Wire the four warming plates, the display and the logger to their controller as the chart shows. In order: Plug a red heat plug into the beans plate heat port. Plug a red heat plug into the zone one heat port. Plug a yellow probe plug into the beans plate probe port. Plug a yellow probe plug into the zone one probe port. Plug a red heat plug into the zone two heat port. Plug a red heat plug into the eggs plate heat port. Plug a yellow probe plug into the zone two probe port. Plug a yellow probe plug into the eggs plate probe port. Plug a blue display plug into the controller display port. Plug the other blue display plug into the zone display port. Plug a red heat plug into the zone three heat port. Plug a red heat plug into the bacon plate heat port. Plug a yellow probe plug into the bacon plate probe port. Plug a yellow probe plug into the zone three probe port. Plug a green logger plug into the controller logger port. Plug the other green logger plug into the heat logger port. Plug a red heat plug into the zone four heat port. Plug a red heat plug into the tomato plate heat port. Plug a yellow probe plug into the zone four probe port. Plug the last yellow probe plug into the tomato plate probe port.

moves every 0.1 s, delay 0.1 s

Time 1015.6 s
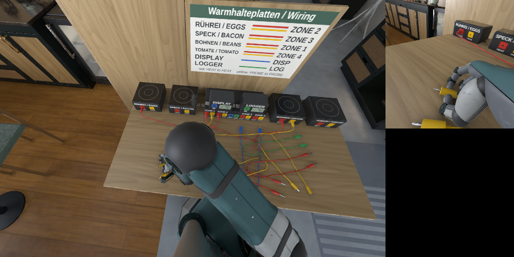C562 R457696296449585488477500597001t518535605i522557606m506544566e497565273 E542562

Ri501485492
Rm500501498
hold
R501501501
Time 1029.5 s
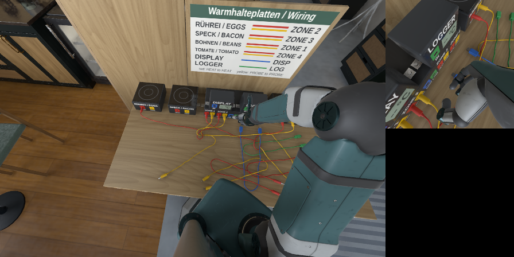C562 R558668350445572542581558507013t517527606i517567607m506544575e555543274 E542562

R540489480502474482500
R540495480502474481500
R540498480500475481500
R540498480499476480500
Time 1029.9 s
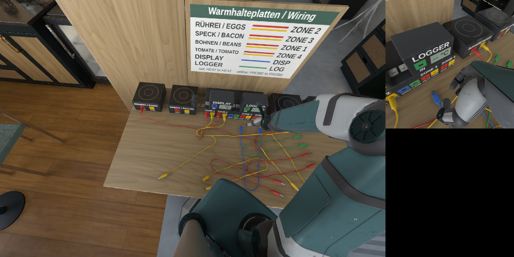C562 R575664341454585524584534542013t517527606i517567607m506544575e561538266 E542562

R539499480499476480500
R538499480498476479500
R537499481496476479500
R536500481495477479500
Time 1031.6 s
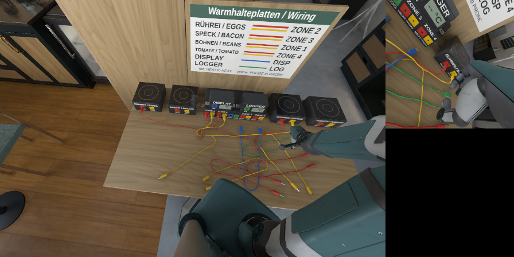C562 R619664317530595492525501597013t517527606i517567607m506544575e573537257 E542562

B470500503
R499498498501500499500 B459500504
B450500506
B443500507
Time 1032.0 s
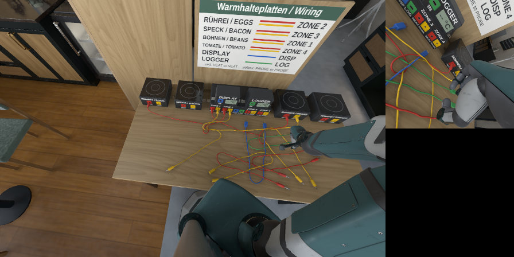C563 R619664317530595492525500597013t517527606i517567607m506544575e573537257 E542562

B439499507
B436499507
B438500505
B441500505
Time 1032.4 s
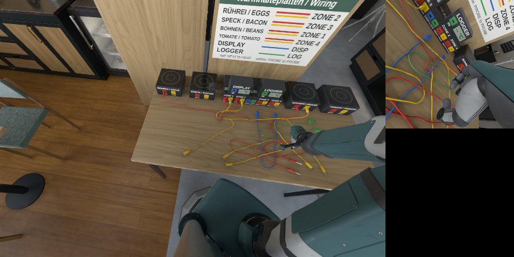C562 R619664318530595493525500597013t517527606i517567607m506544575e576537260 E542562

B447500506
B455500506
B464500504
B476500503
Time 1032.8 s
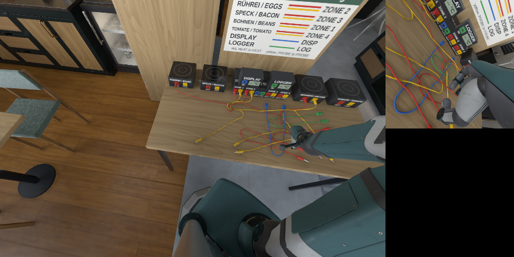C562 R619664318530595493525500597013t517527606i517567607m506544575e575537259 E542562

B488500501
B497500503
B500500510
B500500519
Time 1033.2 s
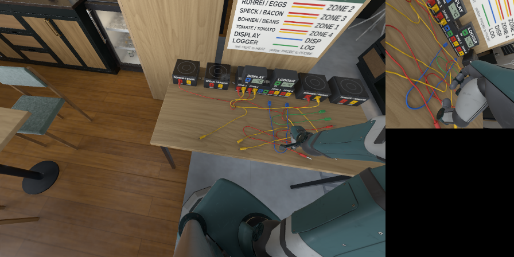C562 R619664318530595493525500597013t517527606i517567607m506544575e573537257 E542562

B500500529
R499500500 B499500537
B499500545
R499500500 B498500553
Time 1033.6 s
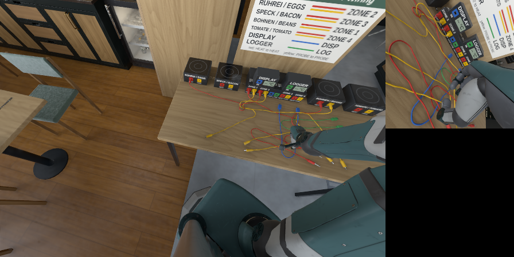C562 R619664318530595493524500597013t517527606i517567607m506544575e573537257 E542562

B498500560
B498500565
B498500570
B497500574
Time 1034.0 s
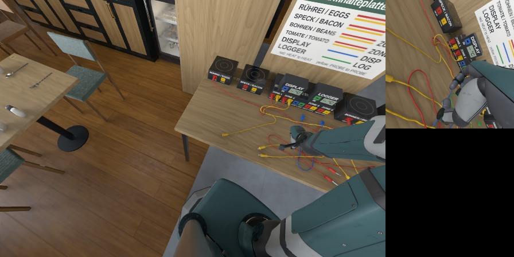C562 R619664318530595493524500597013t517527606i517567607m506544575e574537256 E542562

R499499500 B497500577
B498500579
B498500581
R500501501 B497500580
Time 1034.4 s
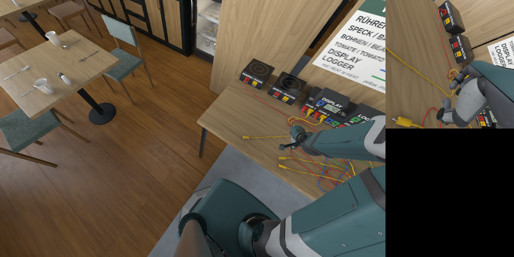C562 R619664318530595493524500597013t517527606i517567607m506544575e574537256 E542562

B497500579
R499499500500500500500 B497500576
R500500500 B498500573
B498500569
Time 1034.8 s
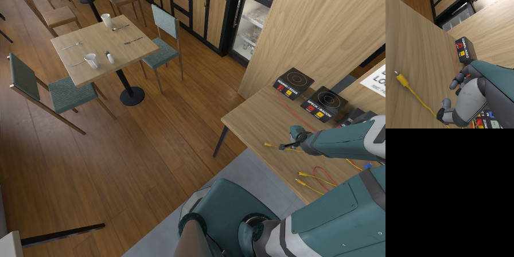C562 R619664318530595493524500597013t517527606i517567607m506544575e573537257 E542562

B498500563
B498500557
B498500550
R501500500 B498500543
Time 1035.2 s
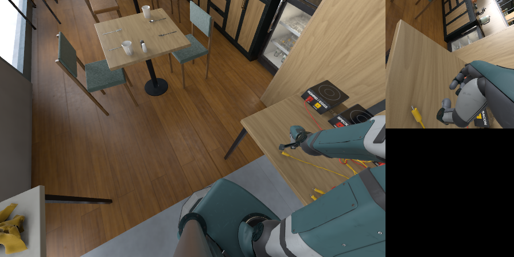C562 R619664318530595493524500597013t517527606i517567607m506544575e574537257 E542562

B499500534
B499500526
R500500500 B499500517
R500499499
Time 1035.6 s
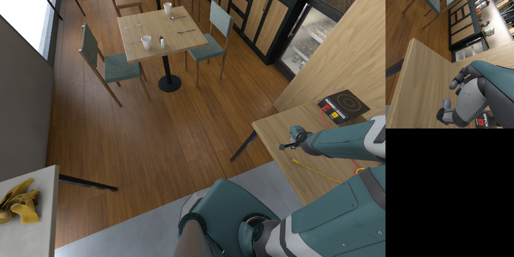C562 R619664318530595493524500597013t517527606i517567607m506544575e573537257 E542562

hold
hold
hold
R500500500
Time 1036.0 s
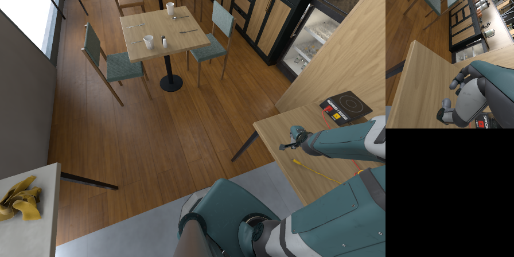C562 R619664318530595493525500597013t517527606i517567607m506544575e573537257 E542562

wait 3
E496500
E480500
E453500
E422500
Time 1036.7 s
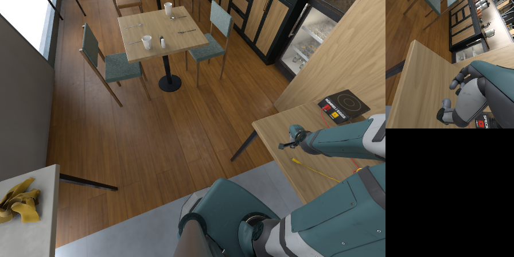C562 R617664320530595493522500597013t517527606i517567607m506544575e573537259 E540562

E392500
E368500
E352500
E345500
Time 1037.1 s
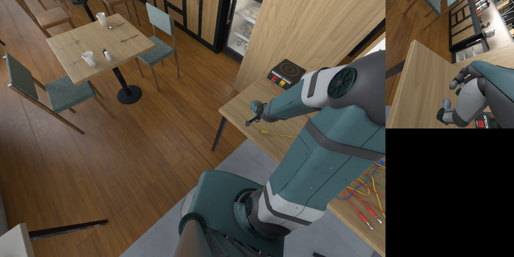C562 R571664361530595506481500598013t517527606i517567607m506544575e555537287 E517562

E347500
E359500
E379500
E406500
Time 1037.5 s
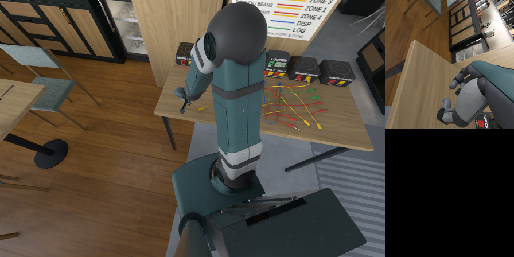C562 R476664379520595524424500565013t517527606i517567607m506544575e509537311 E478562

E439500
hold
hold
hold
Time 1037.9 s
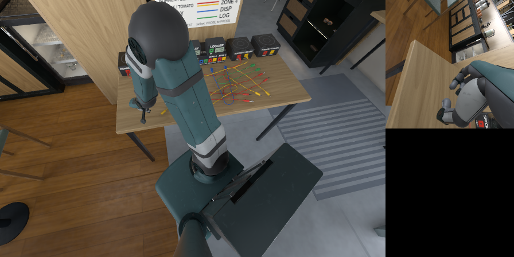C562 R428664363511595529407500537013t517527606i517567607m506544575e483537310 E459562

hold
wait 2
R501500501
R507501506500502500500
R514502513500505500500
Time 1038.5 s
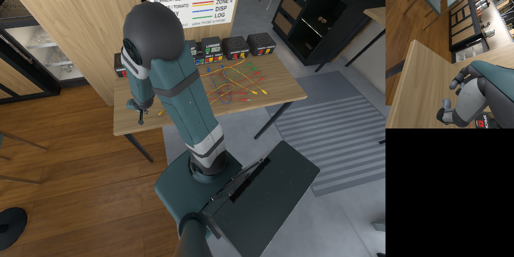C562 R428664364511595529407500537013t517527606i517567607m506544575e482537311 E459562

R523503523500508500500
R530505531500511500500
R535507535500512500500
R536510535500512500500
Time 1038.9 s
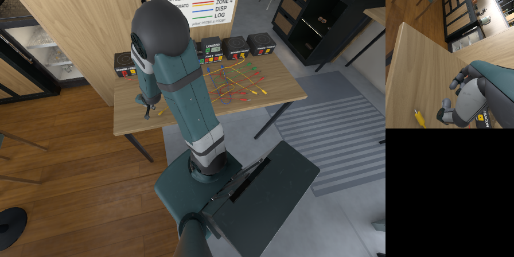C562 R438666373515595527413500549013t517527606i517567607m506544575e484538314 E459562

R532518532500510500500
R526527525500508500500
R517534516501505500500
R510535508501502500500
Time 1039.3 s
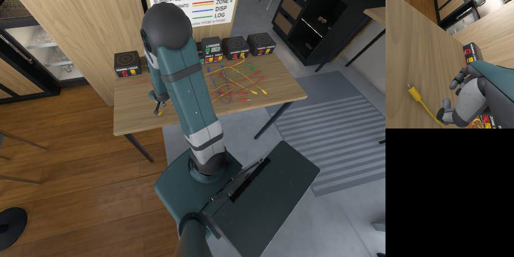C562 R450675385518595524420500561013t517527606i517567607m506544575e485543325 E459562

R505528504
R502519501500500500500
R501510500
hold
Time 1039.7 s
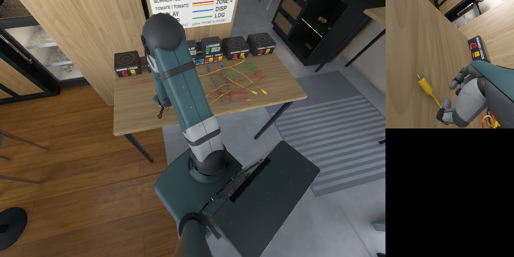C562 R452686386519595524421500562013t517527606i517567607m506544575e481551334 E459562

hold
hold
R497502495500499500500
R494505489500497500500
R492509486500496500500
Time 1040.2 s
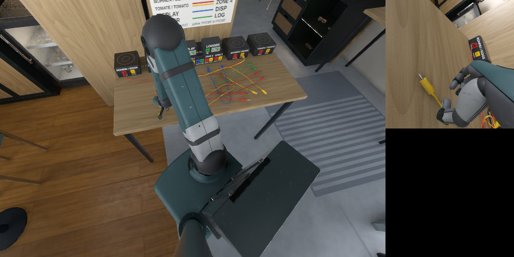C562 R452687386519595524421500561013t517527606i517567607m506544575e480552335 E459562

R492512486500497500500
R494513490500498500500
R497513495
R499512498
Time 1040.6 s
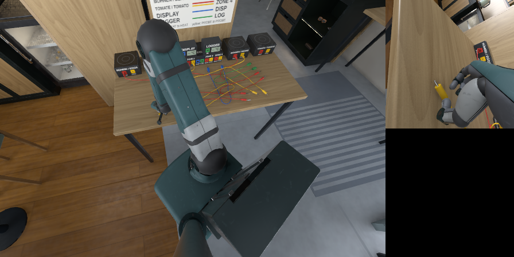C562 R449692380518595525418500557013t517527606i517567607m506544575e476556337 E459562

R499510499500500500500t500505500i500495500
R499506499
R500503499
Ri500496501
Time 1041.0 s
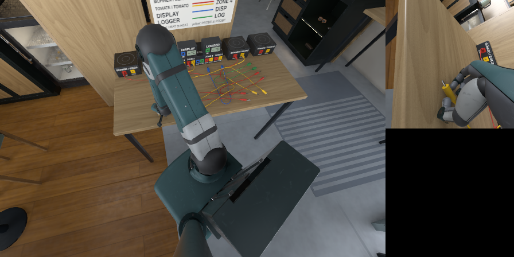C562 R448695380517595526418500557008t517531606i518563607m506544575e474558338 E459562

hold
Rt500502500
Rt501501499i501498500
Rt502508496i502491496m500500497
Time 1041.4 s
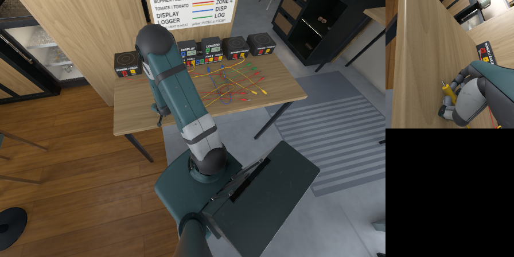C562 R448695380517595526418499557005t517532606i518561607m506544575e474558338 E459562

Rt502514493i503486493
Rm500500497
R502502499499501500500t501511495i501489496m500500497
R502503499497504502500t501509497i498491497m500500497
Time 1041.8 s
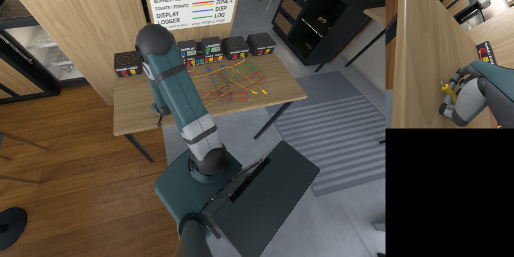C562 R448695380517595526418499557000t517536604i522558606m506544571e474558338 E459562

R502503499494509504500t502507497i498493497m500500497
R502503501490516508500t501505498i499494498m500500497
R502503502488521511500t501503499i501496499m500500497
R503502501488524513500t501502499i500498500m500500497
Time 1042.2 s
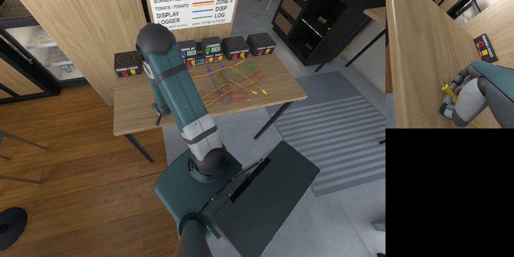C562 R448696379513598515427499568001t518535605i519558606m507544568e475558338 E459562

R503502501489526515500t501501499i500499500m500500497
R502502500490527516500t501500500i500499500m500501499
R502502500491526517500i500500501m500500501
R502502500493526519500t500499500m500500503
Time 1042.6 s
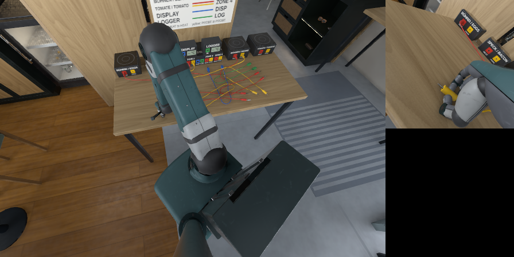C562 R447696379492600498458499591002t518534606i518559607m507544564e477558339 E459562

R502502499495525520500m500499504
R502503499497523520500m500500504
R502503499498520520500i500499499
R501503499499515516500t500501500m500500501
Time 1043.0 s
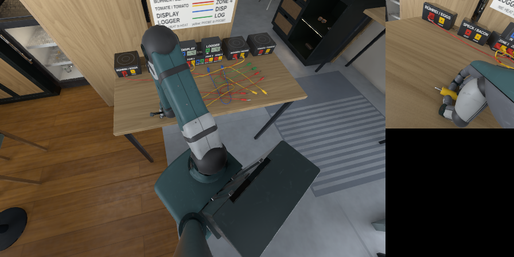C562 R447696379459591500497499600003t518533605i518559607m507544569e476563343 E459562

R501503499499510511500t500503499i500497498m500500499
Rt501508497i501492496
R501502500500502502500t502514493i503486492m500500497
Rt502516492i503485492m500500497
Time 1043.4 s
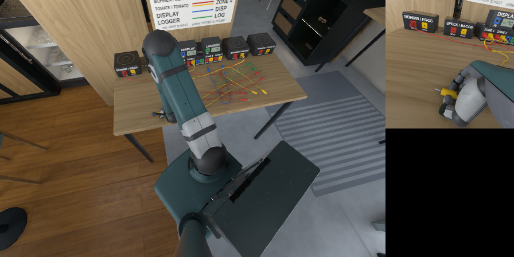C562 R446696379448585505509500600002t518534605i518558606m507544568e476565345 E459562

R500502500500500500500t502517492i503485492m500500497
Rm500500497
Rm500501498
Rm500501498
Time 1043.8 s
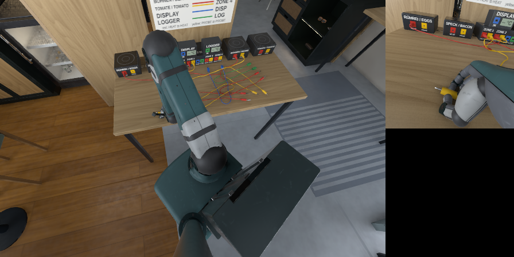C562 R446696379447585505510500600000t519535605i519558606m507544564e475565345 E459562

hold
R500500501
R500494501
R500486501499501501500t501515492i503486492
R500480501497503502500t501511495i502489495m500501499
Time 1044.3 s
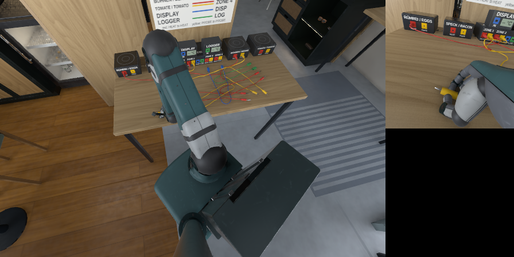C562 R446695379447585505510500600001t518535606i519558607m507545563e476564344 E459562

R500478501495506504500t500506497i501493497
R500481503490512508500m500500499
R499486504486517511500
R499489504484520512500
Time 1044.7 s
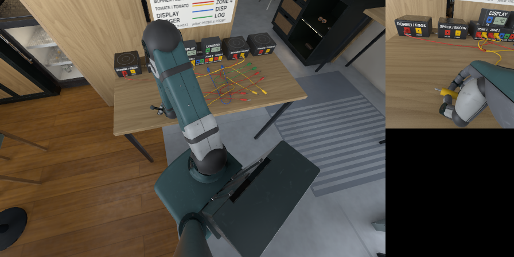C562 R446686380442581504520510597002t518535606i518558607m507546562e480555338 E459562

R499489503483521512500
R500490502483522511500
R502492500484523511500t501509496i502491495m500500501
R503492499484523510500t501511495i502489494
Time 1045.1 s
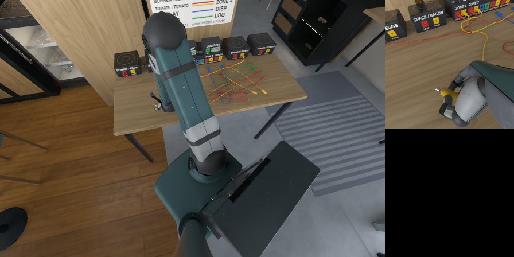C562 R445681381429570505545539581002t518535606i518558607m507545562e482550333 E459562

R502491497484523509500t502513494i503488493
R502490496484524509500t501511495i502490494
R502490496485525508500t502513493i501488492
R502490496485524507500t503514492i497487492
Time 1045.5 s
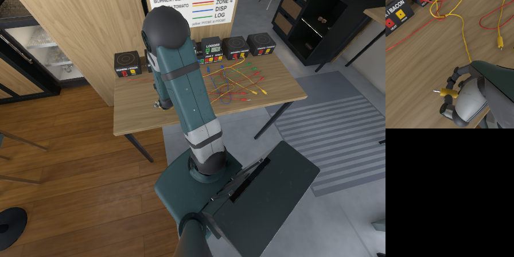C562 R446677380423561517561563549001t517535606i524557607m507545563e484545328 E459562

R502490497487522505500t504516491i502485491
R501492498490517504500t503515492i502486492
R500494498494511502500t502511494i501490494m500500499
R500497499497506501500t502507497i501493497
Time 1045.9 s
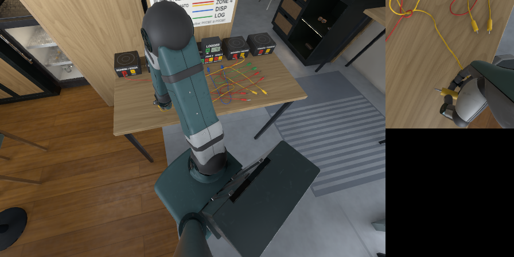C562 R446672379425559531565575514001t517535606i519557607m507545563e486541323 E459562

hold
hold
hold
hold
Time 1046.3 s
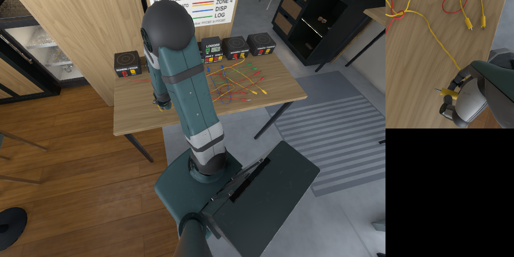C562 R447672379426559533565576509002t517535606i519558608m507545562e486541322 E459562

B506500500
B518500500
B532500499
B543500499
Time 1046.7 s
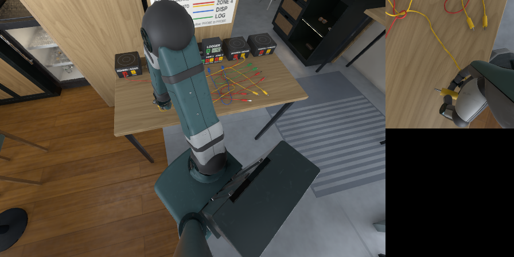C562 R446671379426559533565576509002t517535606i519558608m507545562e485541323 E459562

B552500499
B557500499
B560500499
B559500499
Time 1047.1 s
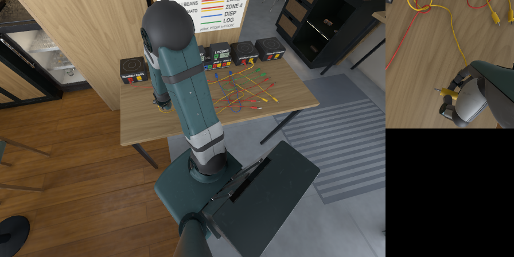C562 R447672379426559533565576509002t518535606i519558608m507545562e484541325 E459562

B555500499
B547500499
B536500500
R501499498500500500500 B524500500
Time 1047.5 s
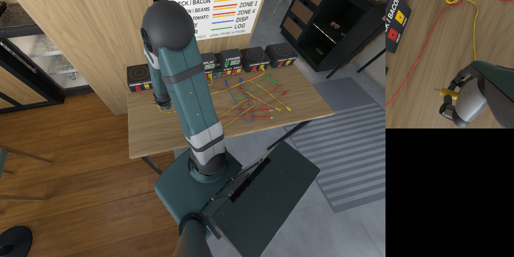C563 R447672379427559533565575509002t518535606i519558608m507545562e487541322 E459562

B511500500
R501499499
hold
hold
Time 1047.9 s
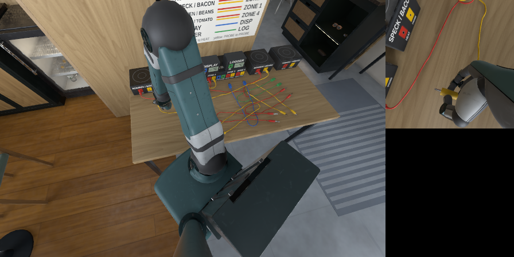C562 R446672379427559533565575509002t518535606i519558608m507545562e486541322 E459562

hold
hold
hold
B502500500
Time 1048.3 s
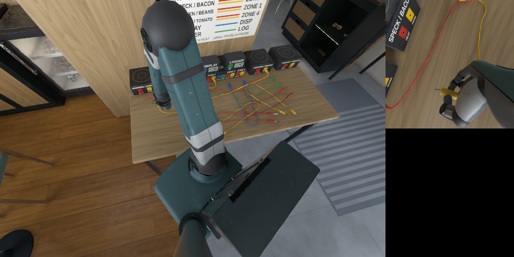C562 R447672379427559533565575509002t518535606i519558608m507545562e486541322 E459562

B508500500
B515500500
B514500499
hold
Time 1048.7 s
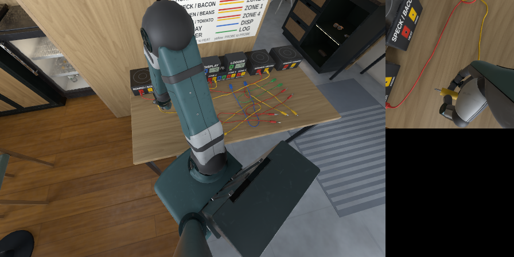C562 R447672379427559533565575509002t518535606i519558608m507545562e486541323 E459562

hold
hold
hold
hold
